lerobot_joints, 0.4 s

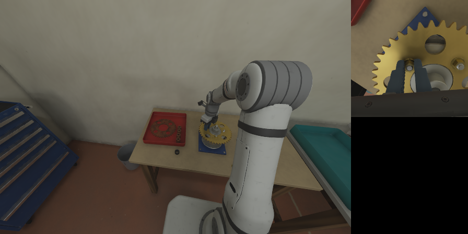R joints -7 23 109 0 48 -44, 548 55 146, 1 0 -100, 78 -63 1, 14. Torso joints 465. Base. Head 10 42. Camera 6 165 703, 73 13 -67, 18 -98 0
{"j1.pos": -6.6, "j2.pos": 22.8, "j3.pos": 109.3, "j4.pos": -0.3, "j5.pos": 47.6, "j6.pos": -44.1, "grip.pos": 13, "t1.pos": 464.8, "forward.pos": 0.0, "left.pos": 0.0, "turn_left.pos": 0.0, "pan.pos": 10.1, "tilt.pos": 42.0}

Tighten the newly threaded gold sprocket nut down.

{"j1.pos": -6.5, "j2.pos": 22.9, "j3.pos": 109.4, "j4.pos": 0.0, "j5.pos": 47.5, "j6.pos": 11.9, "grip.pos": 0, "t1.pos": 464.7, "forward.pos": -0.1, "left.pos": 0.0, "turn_left.pos": 0.0, "pan.pos": 10.0, "tilt.pos": 42.0}
